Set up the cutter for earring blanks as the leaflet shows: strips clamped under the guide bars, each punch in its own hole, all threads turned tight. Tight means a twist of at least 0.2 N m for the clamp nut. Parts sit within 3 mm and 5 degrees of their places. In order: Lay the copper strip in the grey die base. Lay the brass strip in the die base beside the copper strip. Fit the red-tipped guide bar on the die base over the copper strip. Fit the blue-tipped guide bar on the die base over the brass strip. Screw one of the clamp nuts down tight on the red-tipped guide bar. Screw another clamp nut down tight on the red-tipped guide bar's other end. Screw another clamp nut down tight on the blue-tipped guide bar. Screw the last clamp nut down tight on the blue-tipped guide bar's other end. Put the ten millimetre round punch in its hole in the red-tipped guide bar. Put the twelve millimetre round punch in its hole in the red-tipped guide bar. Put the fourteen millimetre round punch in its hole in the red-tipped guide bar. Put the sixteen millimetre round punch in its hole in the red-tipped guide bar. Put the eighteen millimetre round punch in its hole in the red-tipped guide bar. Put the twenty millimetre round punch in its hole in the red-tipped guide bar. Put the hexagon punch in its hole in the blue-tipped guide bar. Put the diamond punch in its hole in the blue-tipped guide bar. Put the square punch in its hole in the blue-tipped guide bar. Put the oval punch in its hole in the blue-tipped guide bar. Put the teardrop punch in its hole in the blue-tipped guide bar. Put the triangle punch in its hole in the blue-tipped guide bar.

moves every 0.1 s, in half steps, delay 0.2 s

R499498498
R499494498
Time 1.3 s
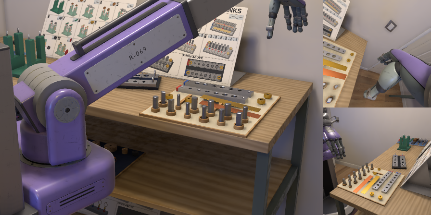C522 R582584613500600500569500573093t515490622i521603619m504605623r487605619l472601598e546544578

R499484498e500484500
R499468498e500470500
R499454498e500456500
R499444498e500446500
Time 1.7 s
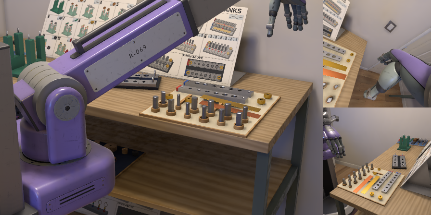C522 R582582613500600500569500573093t515490622i521603619m504605623r487605619l472601598e546543578

R499440498e500442500
R499446498e500448500
R499454498e500456500
R499460498e498460501
